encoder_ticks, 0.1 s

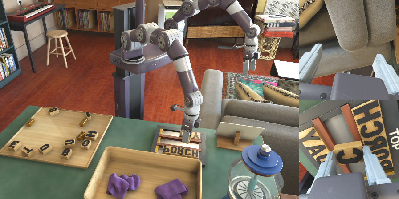R joints 15 62 11 72 6 41 -36, 521 -299 90, -6 8 -99, 29 -95 -10, 49. L joints 6 39 9 81 1 42 -6, 569 235 258, 16 0 -99, 0 -100 0, 94. Torso joints 798. Base. Camera 974 -1157 895, -53 66 -54, 77 64 3
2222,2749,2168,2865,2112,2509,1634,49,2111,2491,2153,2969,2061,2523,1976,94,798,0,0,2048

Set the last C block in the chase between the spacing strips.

2182,2802,2148,2799,2124,2536,1555,40,2111,2491,2154,2970,2062,2523,1975,94,798,0,0,2048
